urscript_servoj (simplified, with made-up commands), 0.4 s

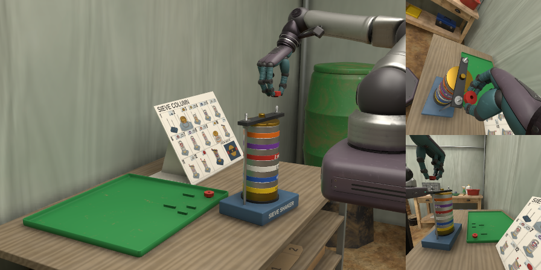R joints 91 72 93 76 -35 90 -74, 420 -298 347, -4 4 -100, 44 90 2, 23, tips 15 25 124, 24 63 125, 6 63 125, -10 43 56, -22 41 51. Torso joints 784. Base. Camera -113 1058 551, 48 -84 -23, -87 -50 0
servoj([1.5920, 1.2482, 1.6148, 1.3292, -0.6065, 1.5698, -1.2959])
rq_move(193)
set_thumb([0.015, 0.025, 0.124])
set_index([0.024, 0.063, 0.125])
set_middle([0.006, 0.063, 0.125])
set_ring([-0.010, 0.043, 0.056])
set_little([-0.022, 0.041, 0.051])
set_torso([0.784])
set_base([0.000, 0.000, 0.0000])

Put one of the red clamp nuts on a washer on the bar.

servoj([1.6365, 1.2661, 1.6128, 1.4089, -0.6238, 1.5082, -1.3074])
rq_move(233)
set_thumb([0.016, 0.042, 0.120])
set_index([0.022, 0.051, 0.121])
set_middle([0.006, 0.058, 0.123])
set_ring([-0.010, 0.044, 0.055])
set_little([-0.021, 0.041, 0.051])
